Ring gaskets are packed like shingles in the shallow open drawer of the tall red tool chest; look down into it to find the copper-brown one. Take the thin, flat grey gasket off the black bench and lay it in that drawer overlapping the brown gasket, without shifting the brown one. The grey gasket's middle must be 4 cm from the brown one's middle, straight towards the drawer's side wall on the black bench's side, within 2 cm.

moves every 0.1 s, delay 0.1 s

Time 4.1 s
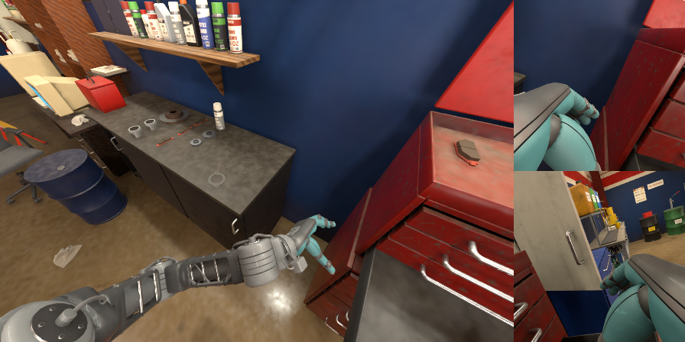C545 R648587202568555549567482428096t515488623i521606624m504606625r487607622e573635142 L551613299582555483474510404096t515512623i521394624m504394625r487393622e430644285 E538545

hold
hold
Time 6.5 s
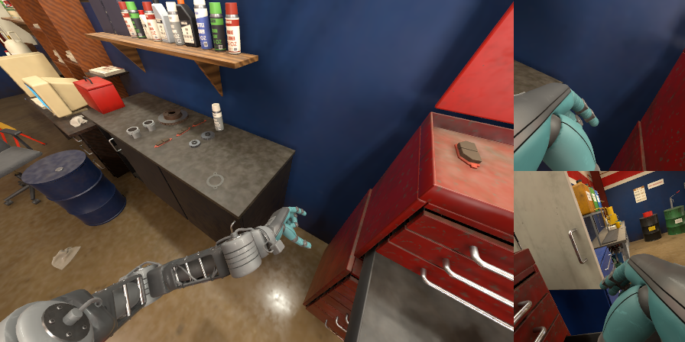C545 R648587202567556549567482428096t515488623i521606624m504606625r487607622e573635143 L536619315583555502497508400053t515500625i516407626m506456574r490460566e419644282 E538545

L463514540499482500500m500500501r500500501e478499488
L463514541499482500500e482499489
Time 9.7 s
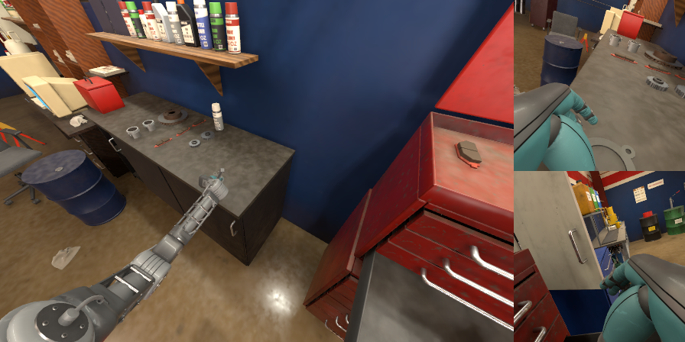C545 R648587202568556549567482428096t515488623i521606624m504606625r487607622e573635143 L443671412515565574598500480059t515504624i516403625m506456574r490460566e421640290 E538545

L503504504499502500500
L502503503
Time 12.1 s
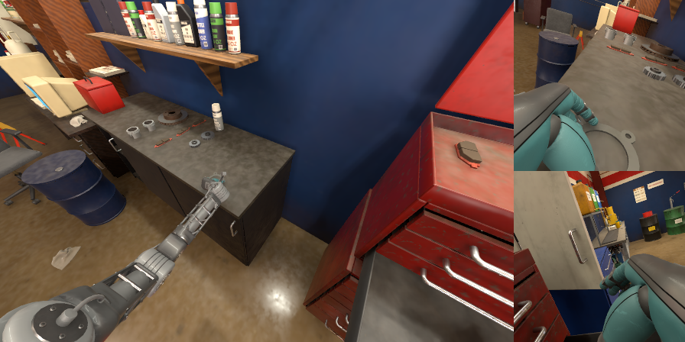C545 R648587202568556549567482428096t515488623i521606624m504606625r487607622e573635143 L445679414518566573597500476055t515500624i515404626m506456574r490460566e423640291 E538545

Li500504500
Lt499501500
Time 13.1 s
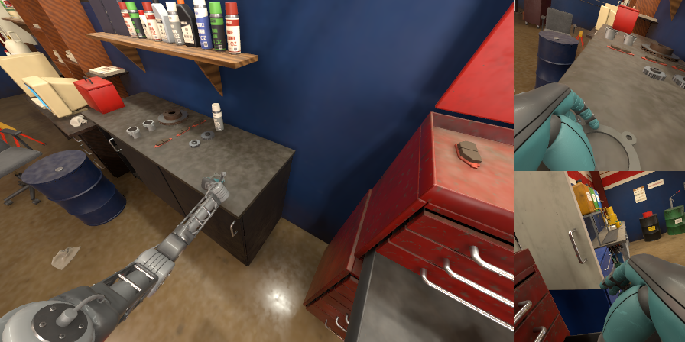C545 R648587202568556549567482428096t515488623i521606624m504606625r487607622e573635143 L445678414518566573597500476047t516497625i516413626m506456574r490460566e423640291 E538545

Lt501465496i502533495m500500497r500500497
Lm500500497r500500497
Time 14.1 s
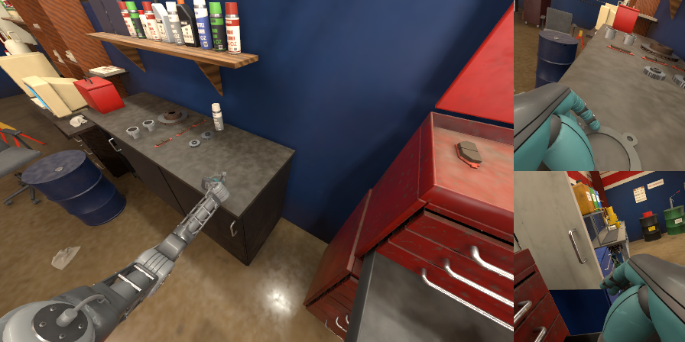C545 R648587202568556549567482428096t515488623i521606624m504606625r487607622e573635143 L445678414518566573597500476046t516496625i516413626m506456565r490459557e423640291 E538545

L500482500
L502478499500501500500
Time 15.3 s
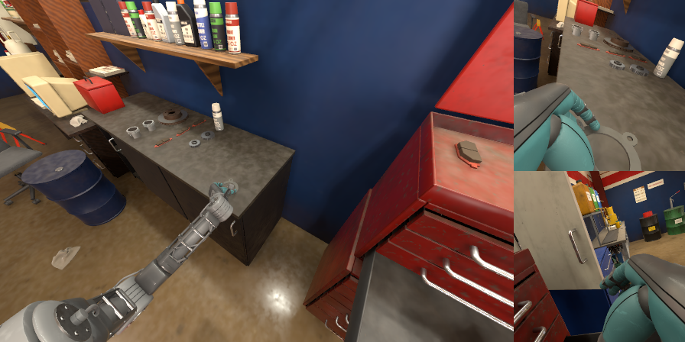C545 R648587202568556549567482428096t515488623i521606624m504606625r487607622e573635143 L468660383540564565586499448047t516496625i516413626m506455563r489457556e412646273 E538545

L532494458501512499500e491502481
L532494459501512499500e492502483
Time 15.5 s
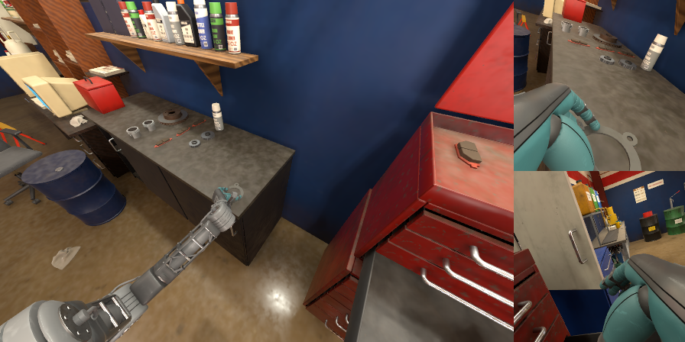C545 R648587202568556548567482428096t515488623i521606624m504606625r487607622e573635143 L475658374546563562581498441047t516496625i516413626m506455563r489457556e410646269 E538545

L531494459501512499500e493501484
L532494459500513499500e494500486
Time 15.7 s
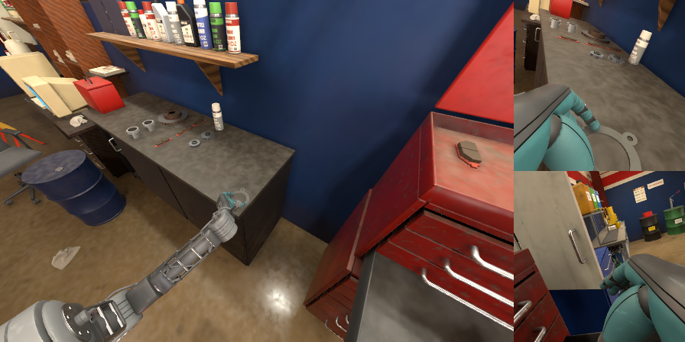C545 R648587202568556548567482428096t515488623i521606624m504606625r487607622e574635143 L482657365552562558576499435047t516496625i516413626m506455563r489457556e408647265 E538545

L532494459500513499500e495500487
L532494459501512499500e496500489
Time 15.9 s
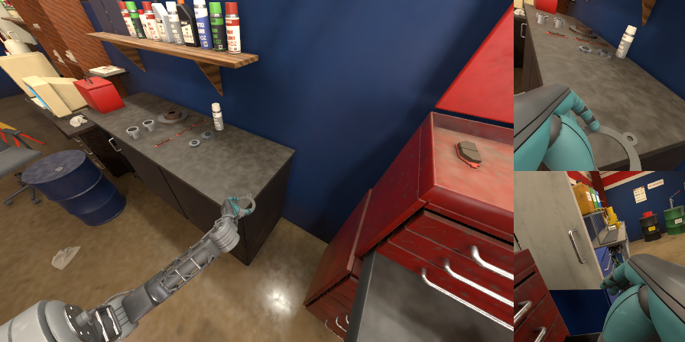C545 R648587202568556548567482428096t515488623i521606624m504606625r487607622e574635143 L489655356557562553569498428047t516496625i516413626m506455563r489457556e407647262 E538545

L532493459501512499500
L532494459500512499500
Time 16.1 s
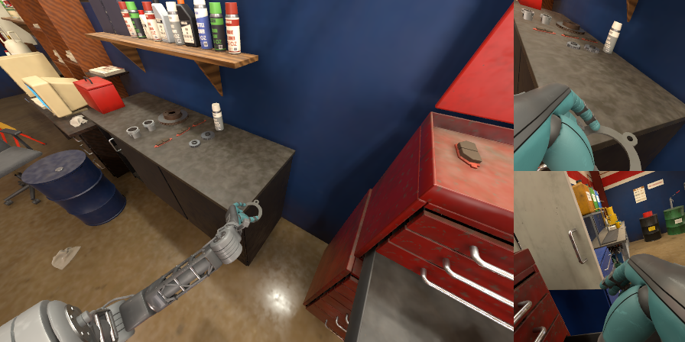C545 R648587202568556548567482428096t515488623i521606624m504606625r487607622e573635143 L496654347562561549563498422047t516496625i516413626m506455563r489457556e406647259 E538545

L532494459501512499500e500501492
L532494459501513499500e500501495
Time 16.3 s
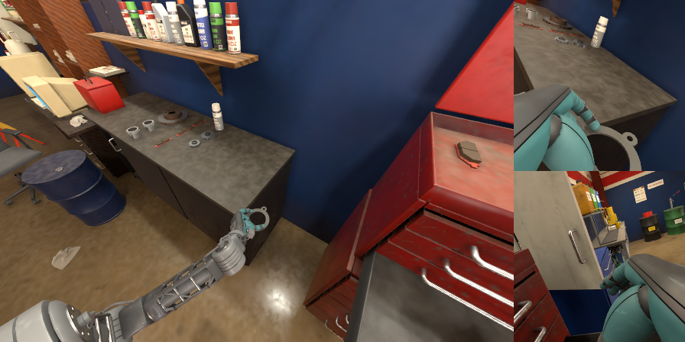C545 R648587202568556548567482428096t515488623i521606624m504606625r487607622e573635143 L503652338567561543556498417047t516496625i516413626m506455563r489457556e406648257 E538545

L531494459501513499500e503502495
L531494459500512499500e506503495
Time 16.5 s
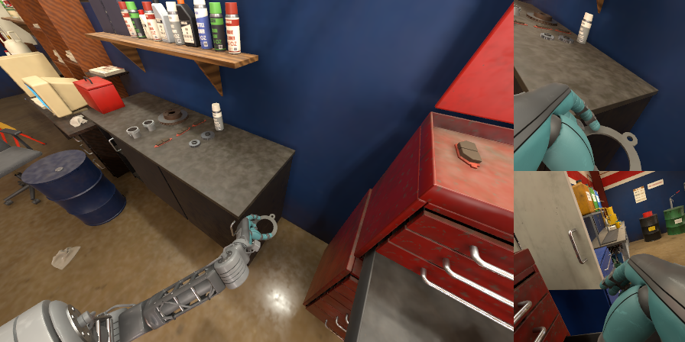C545 R648587202568556548567482428096t515488623i521606624m504606625r487607622e573635143 L510651329571560538548499412047t516496625i516413626m506455563r489457556e406648256 E538545

L532493459500512499500e508502496
L532493459500512499500e510502496
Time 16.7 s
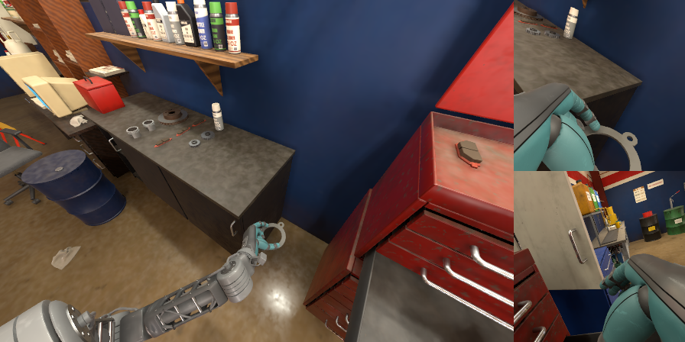C545 R648587202568556548567482428096t515488623i521606624m504606625r487607622e574635143 L516649320574559532540499408047t516496625i516413626m506455563r489457556e408648254 E538545

L532494459501513499500e511503496
L532494460501512499500e512504497
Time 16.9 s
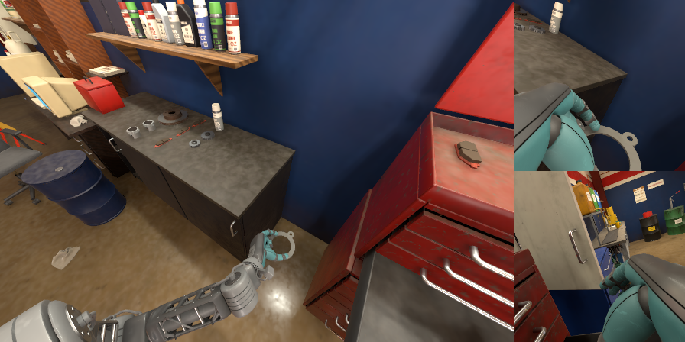C545 R648587202568556548567482428096t515488623i521606624m504606625r487607622e573635143 L523648311577559525532499405047t516496625i516413626m506455563r489457556e410649253 E538545

L530494463501511499500e514504498
L527494466500511499500e513503498
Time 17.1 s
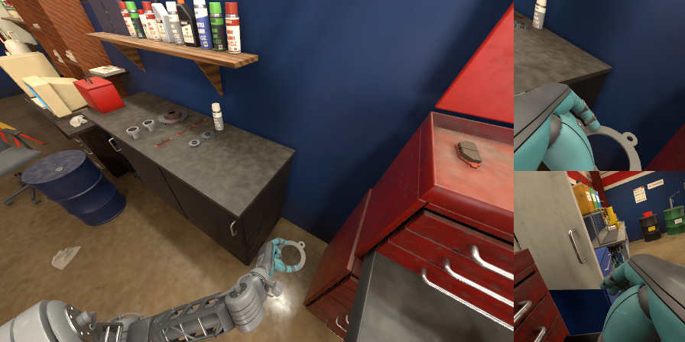C545 R648587202568556548567482428096t515488623i521606624m504606625r487607622e573635143 L530647302579558519524500403047t516496625i516413626m506455563r489457556e413650253 E538545

L523496470500510500500e512503498
L520497475500508500500e511502499
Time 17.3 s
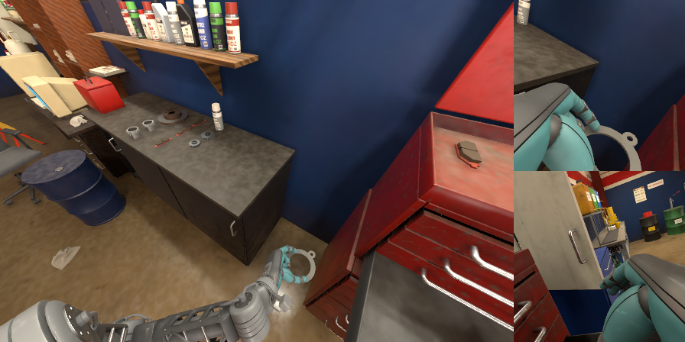C545 R648587202568556548567482428096t515488623i521606624m504606625r487607622e573635143 L536645295581558513516500401047t516496625i516413626m506455563r489457556e415651252 E538545

L517497480500506499500e510502499
L513497485500505499500
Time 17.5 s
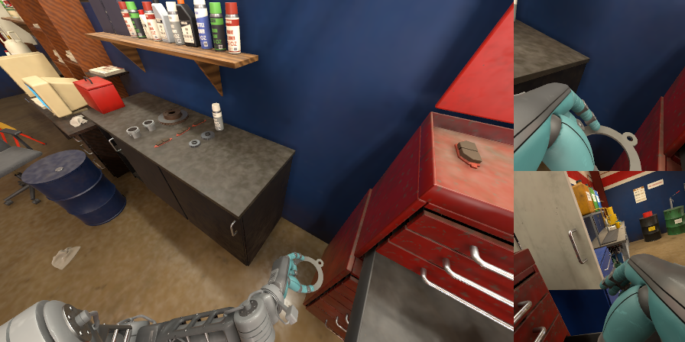C545 R648587202568556548567482428096t515488623i521606624m504606625r487607622e574635143 L540645290581558509511500401047t516496625i516413626m506455563r489457556e418651252 E538545

L506498491
hold
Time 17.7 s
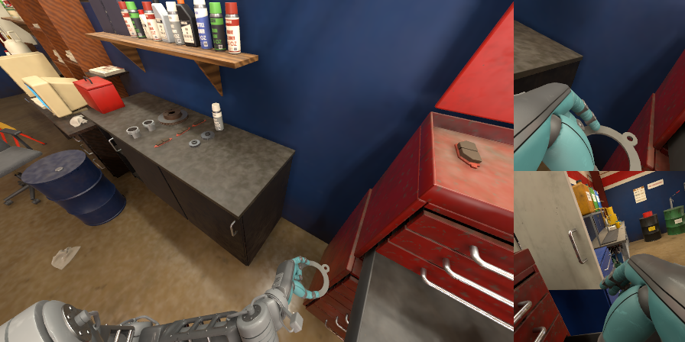C545 R648587202568556548567482428096t515488623i521606624m504606625r487607622e573635143 L542644287582557507508500400047t516496625i516413626m506455563r489457556e420652251 E538545

L500500500
hold
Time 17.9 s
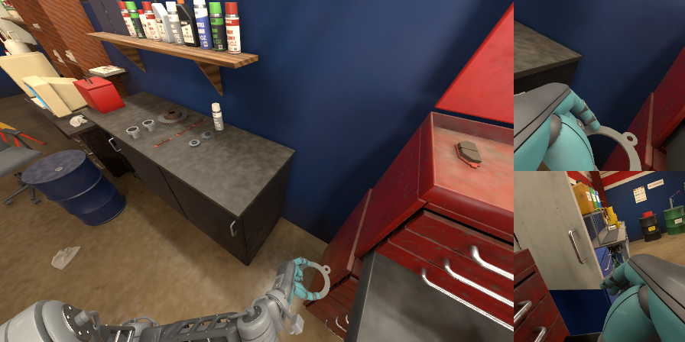C545 R648587202568556548567482428096t515488623i521606624m504606625r487607622e574635143 L542644287582557507508500400047t516496625i516413626m506455563r489457556e420652251 E538545

hold
hold
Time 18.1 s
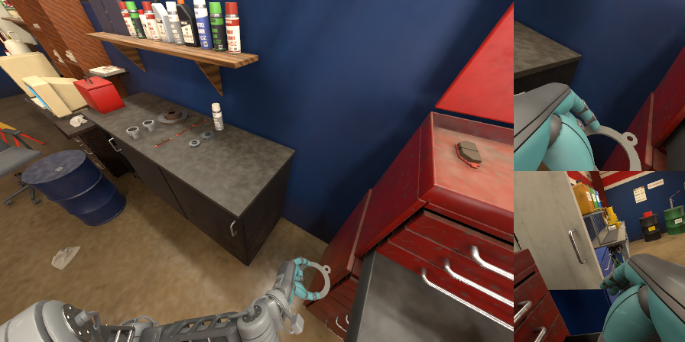C545 R648587202568556548567482428096t515488623i521606624m504606625r487607622e574635143 L542644287582557506508500400047t516496625i516413626m506455563r489457556e420652251 E538545

R500498500 L500498500
R500492500e500492500 L500492500e500492501
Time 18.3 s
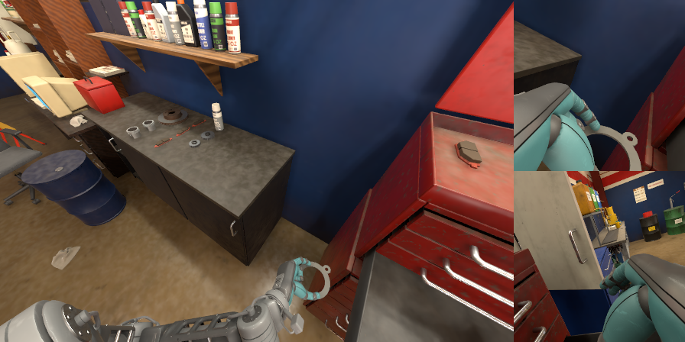C545 R648587202568556548567482428096t515488623i521606624m504606625r487607622e574635143 L542644287582557506508500400047t516496625i516413626m506455563r489457556e420652251 E538545

R500484500e499484499 L500484500e499483501
R500478500e500478500 L500478500e499478500
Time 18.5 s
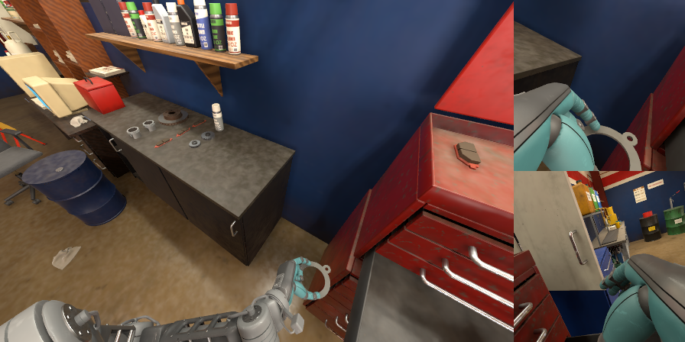C545 R648587202568556548567482428096t515488623i521606624m504606625r487607622e574636143 L542643287582557507508500400047t516496625i516413626m506455563r489457556e420653251 E538545

R500474500e504477502 L500474500e502479499
R500474500e504477502 L500474500e502479500
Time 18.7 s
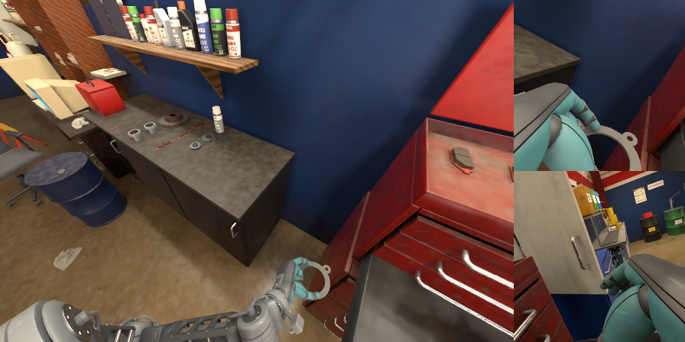C545 R648586202568556548567482428096t515488623i521606624m504606625r487607622e574636143 L542643287582557506508500400047t516496625i516413626m506455563r489457556e420653251 E538545

R501477500e502478501 L500477500e501479500
R500480500e500479500 L500480500e500479500
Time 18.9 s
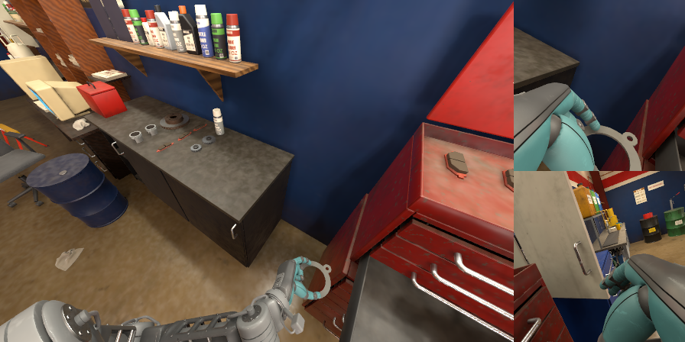C545 R648585202568555549567482428096t515488623i521606624m504606625r487607622e575635144 L542642287582557506508500400047t516496625i516413626m506455563r489457556e421653251 E538545

R500480500e500479500 L500480500e500479500
R500479500e499479500 L500479500e500479500
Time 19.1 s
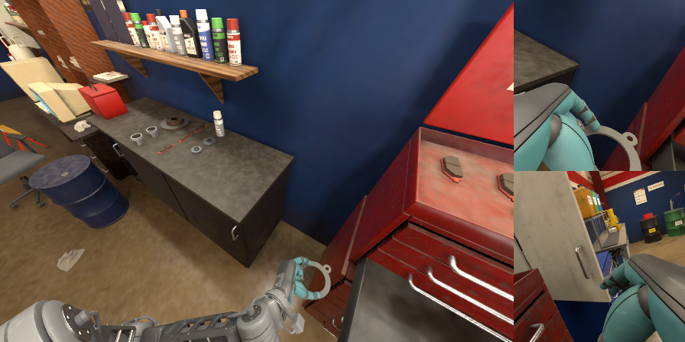C545 R648585202568556548567482428096t515488623i521606624m504606625r487607622e575635144 L542642287582557506508500400047t516496625i516413626m506455563r489457556e421653251 E538545

R500479500e500479500 L500479500e500479500
R499479500e500479500 L500479500e500479500
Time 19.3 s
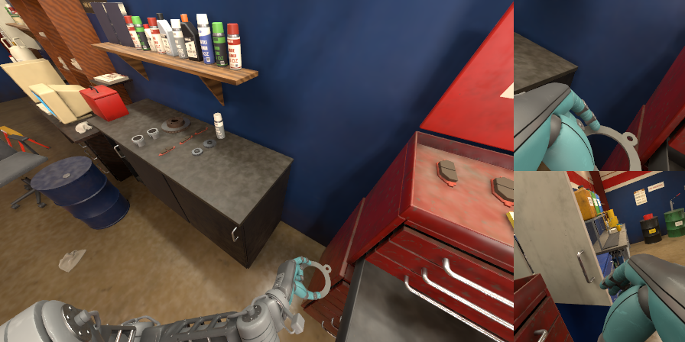C545 R648585202568556549567482428096t515488623i521606624m504606625r487607622e575635144 L542642287582557506508500400047t516496625i516413626m506455563r489457556e421653251 E538545

R500479500e500479500 L500479500e500479500
R500480500e499480500 L500480500e499479500
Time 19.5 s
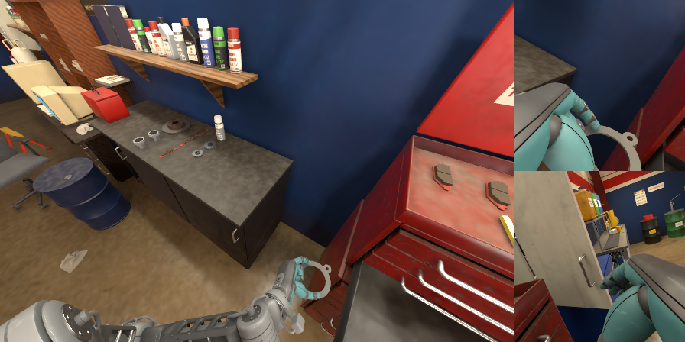C545 R648585202568556548567482428096t515488623i521606624m504606625r487607622e575635144 L542642287582557506508500400047t516496625i516413626m506455563r489457556e421653251 E538545

R500483500e497481499 L500483500e498479500
R500489500e494484497 L500489500e497481500
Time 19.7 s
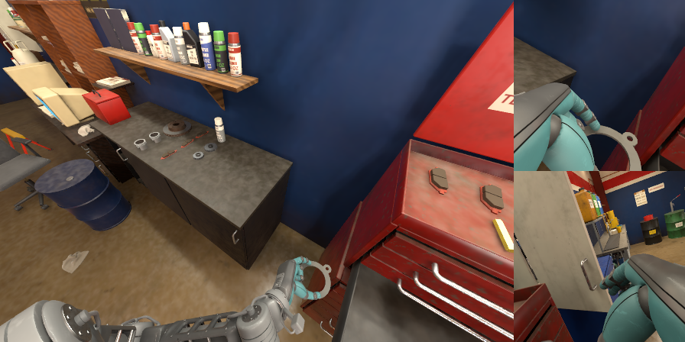C545 R648585202568556548567482428096t515488623i521606624m504606625r487607622e575635144 L542642287582557506508500400047t516496625i516413626m506455563r489457556e421653251 E538545

R500495500 L500495500
hold
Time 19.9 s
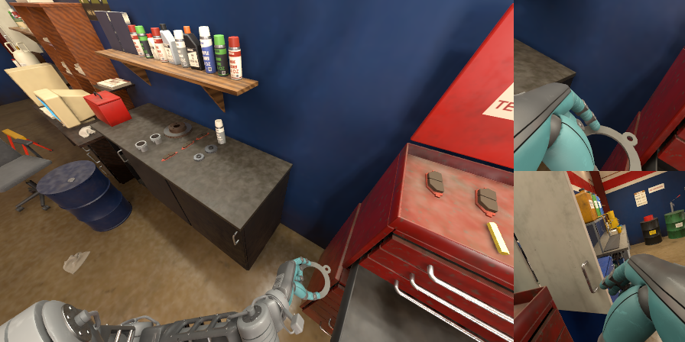C545 R648587202568556548567482428096t515488623i521606624m504606625r487607622e574635143 L542644287582557506508500400047t516496625i516413626m506455563r489457556e420652251 E538545

R500500500
hold
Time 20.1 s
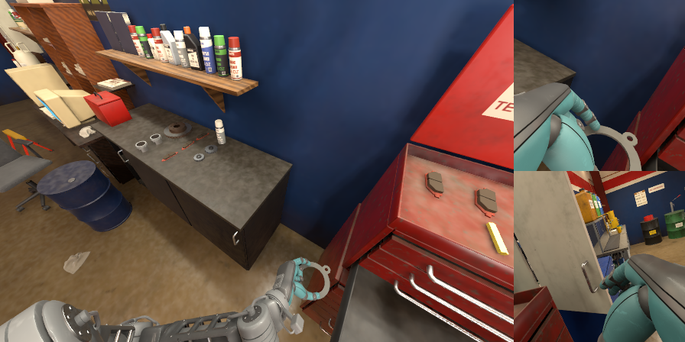C545 R648587202567556549567482428096t515488623i521606624m504606625r487607622e573635143 L542644287582557506508500400047t516496625i516413626m506455563r489457556e420651251 E538545

hold
hold
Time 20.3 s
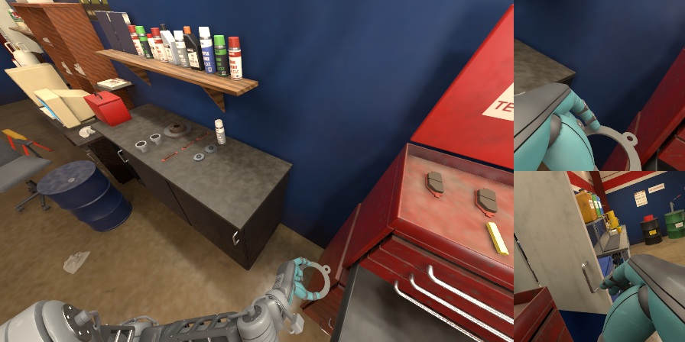C545 R648587202568556549567482428096t515488623i521606624m504606625r487607622e573635143 L542644287582557506508500400047t516496625i516413626m506455563r489457556e420652251 E538545

B501500495
B502500487
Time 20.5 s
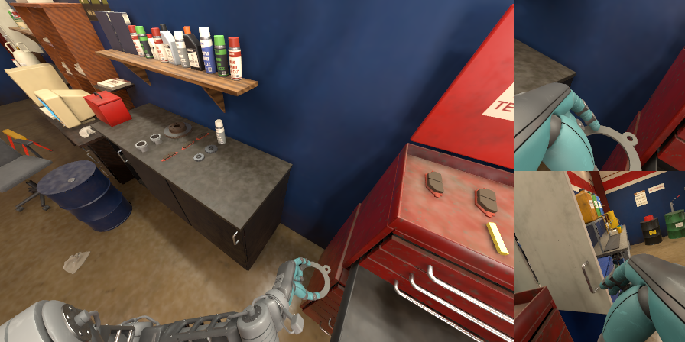C545 R648587202568556548567482428096t515488623i521606624m504606625r487607622e574635143 L542644287582557506508500400047t516496625i516413626m506455563r489457556e420652251 E538545

B504500478
B505500470
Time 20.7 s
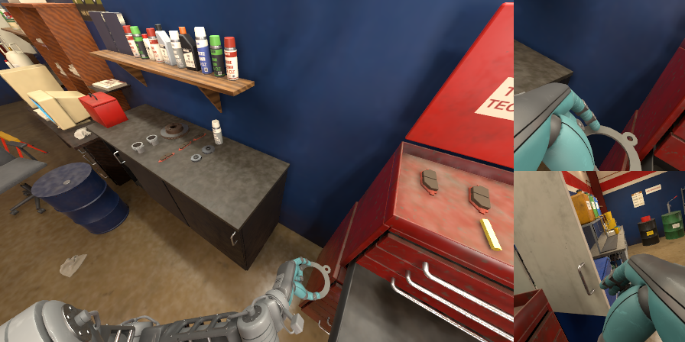C545 R648587202568556549567482428096t515488623i521606624m504606625r487607622e574635144 L542644287582557506508500400047t516496625i516413626m506455563r489457556e420652251 E538545

B507500461
B508501453
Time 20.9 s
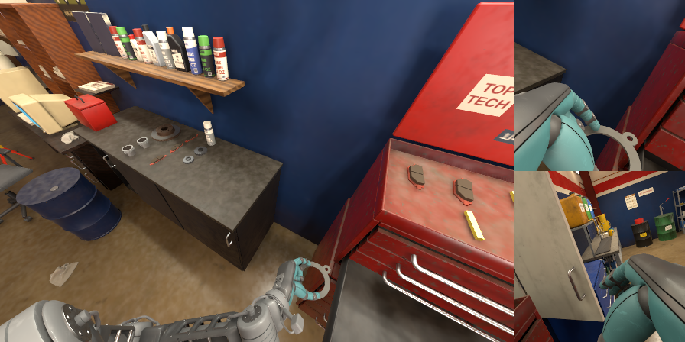C545 R648587202568555549567482428096t515488623i521606624m504606625r487607622e574635144 L542644287582557507508500400047t516496625i516413626m506455563r489457556e419652250 E538545

B510502446
B511502440
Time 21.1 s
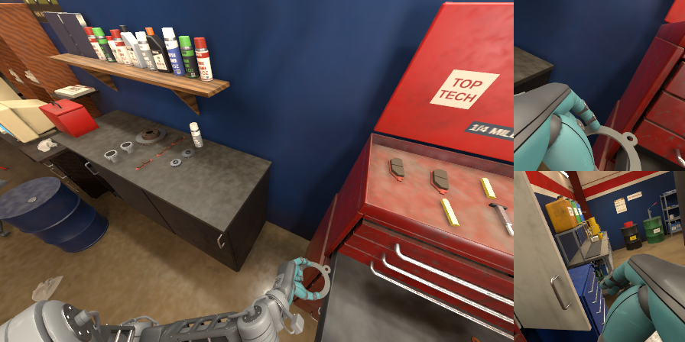C545 R648587202568555549567482428096t515488623i521606624m504606625r487607622e574635144 L542644287582557507508500400047t516496625i516413626m506455563r489457556e419652250 E538545

B512502434
B513504429
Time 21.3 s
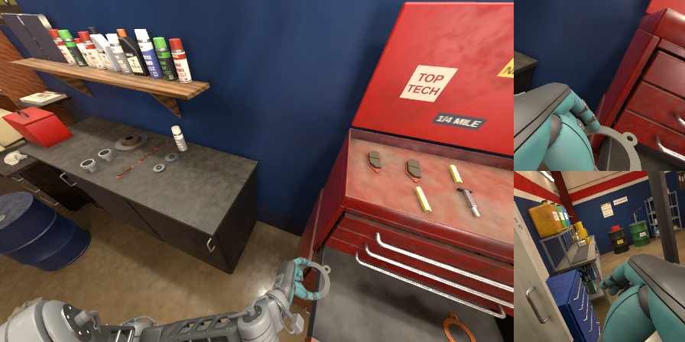C545 R648587202567555549567482428096t515488623i521606624m504606625r487607622e575635145 L542644287582557507508500400047t516496625i516413626m506455563r489457556e419652249 E538545

B514505424
B515505420
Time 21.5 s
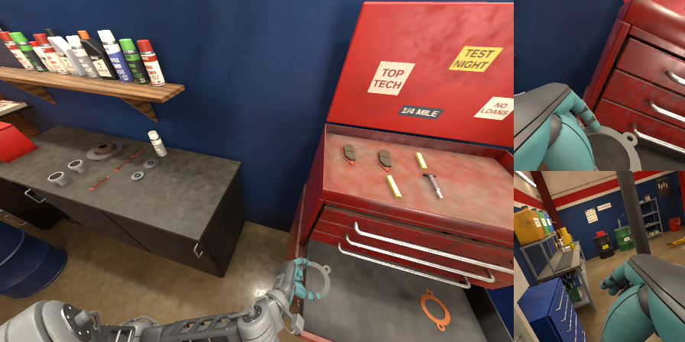C545 R648587202567555549567482428096t515488623i521606624m504606625r487607622e575635145 L542644287582557507508500400047t516496625i516413626m506455563r489457556e419652249 E538545

B515507418
B515508416
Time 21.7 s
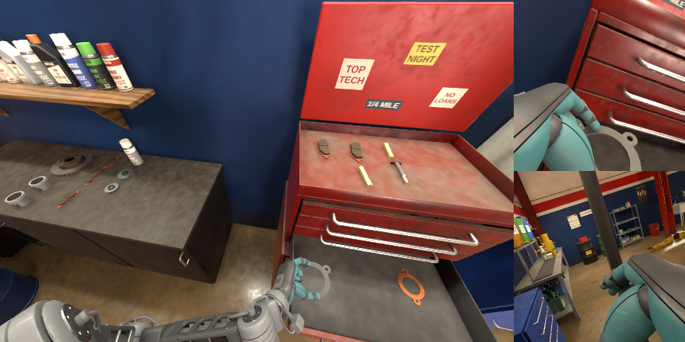C545 R648587202567555549567482428096t515488623i521606624m504606625r487607622e575635145 L542644287582557507508500400047t516496625i516413626m506455563r489457556e419652249 E538545

B515509415
B514510415
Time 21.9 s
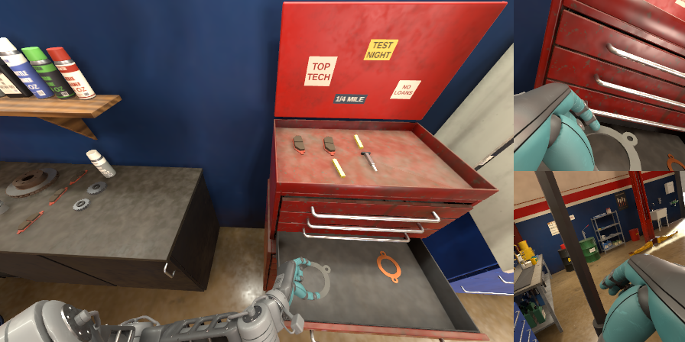C545 R648587202567556549567482428096t515488623i521606624m504606625r487607622e575635145 L542644287582557507508500400047t516496625i516413626m506455563r489457556e419652248 E538545

B513510417
B512510419
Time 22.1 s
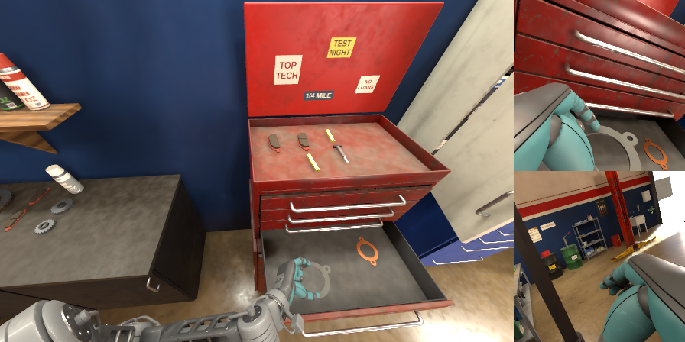C545 R648587202567556549567482428096t515488623i521606624m504606625r487607622e575635145 L542644287582557507508500400047t516496625i516413626m506455563r489457556e419652249 E538545

B510511422
B509511426
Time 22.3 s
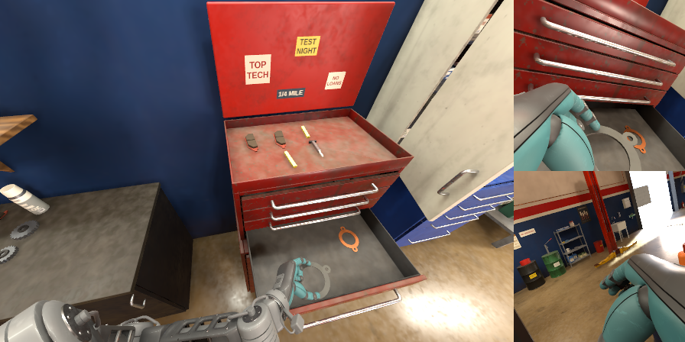C545 R648587202567555549567482428096t515488623i521606624m504606625r487607622e575635145 L542644287582557507508500400047t516496625i516413626m506455563r489457556e419652249 E538545

B508510430
B507510435
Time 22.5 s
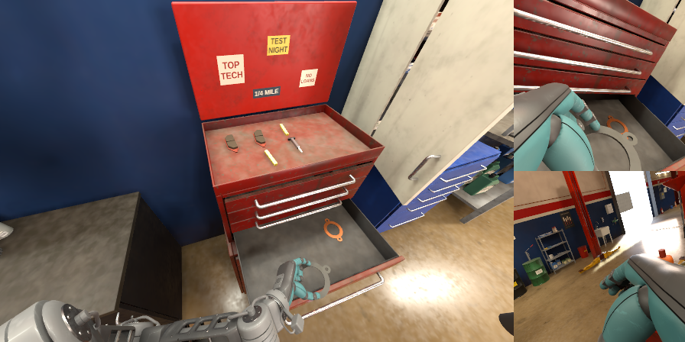C545 R648587202567556549567482428096t515488623i521606624m504606625r487607622e575635145 L542644287582557507508500400047t516496625i516413626m506455563r489457556e419652249 E538545

B505509442
B504508449
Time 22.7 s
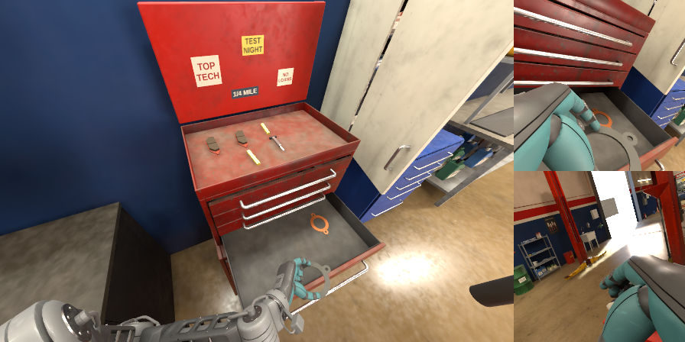C545 R648587202567555549567482428096t515488623i521606624m504606625r487607622e575635145 L542644287582557507508500400047t516496625i516413626m506455563r489457556e419652250 E538545

B504507456
B503506464
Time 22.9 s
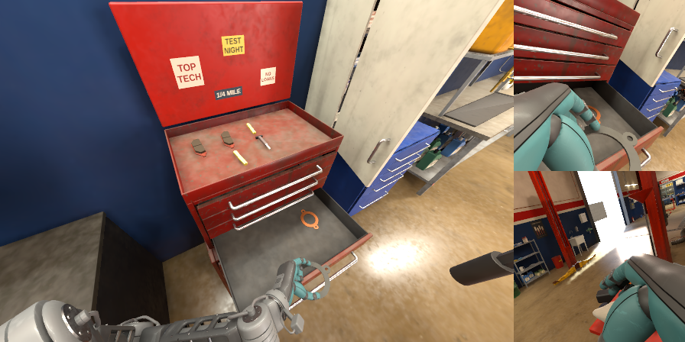C545 R648587202567556549567482428096t515488623i521606624m504606625r487607622e575635144 L542644287582557507508500400047t516496625i516413626m506455563r489457556e420652250 E538545

B501504472
B501503481
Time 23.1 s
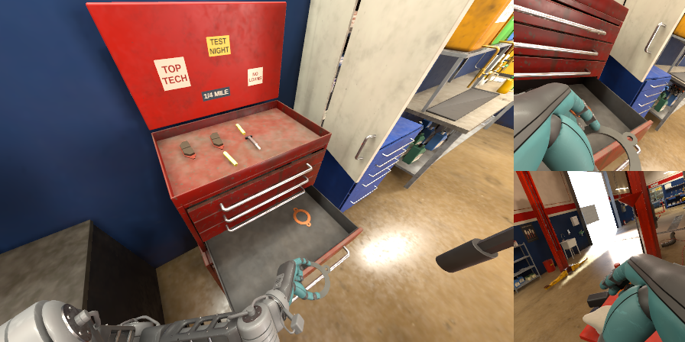C545 R648587202567555549567482428096t515488623i521606624m504606625r487607622e574635144 L542644287582557507508500400047t516496625i516413626m506455563r489457556e420652250 E538545

B501501490
hold
